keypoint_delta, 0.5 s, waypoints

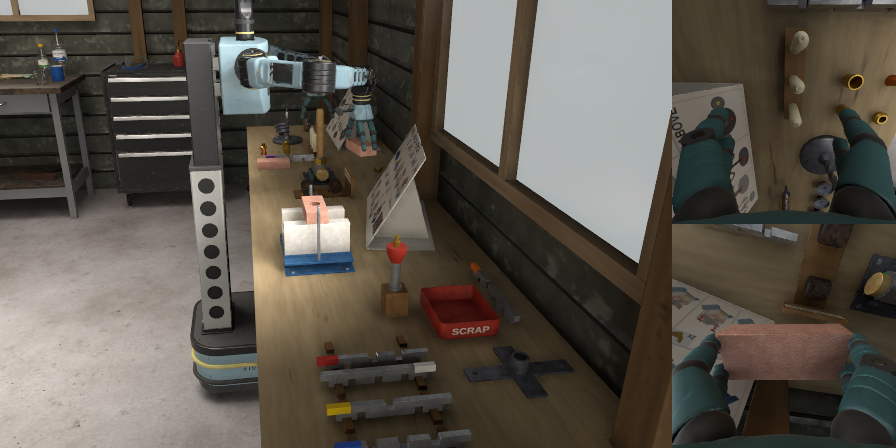R 85 482 1932, 0 100 0, -36 0 93, 112, tips 19 -71 128, 19 72 128, -19 72 128, -19 -71 128. L -81 517 2576, 0 100 0, -99 0 -15, 112, tips 19 66 131, 19 -66 131, -19 -66 131, -19 66 131. Base. Camera 677, 0 37 93, 100 0 0

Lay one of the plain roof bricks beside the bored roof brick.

R496493469473500493524501507t500536506i500439504m500441504r500559503 L500500500501501501500500502t500500500i500500500m500500500r500501500 B501501500
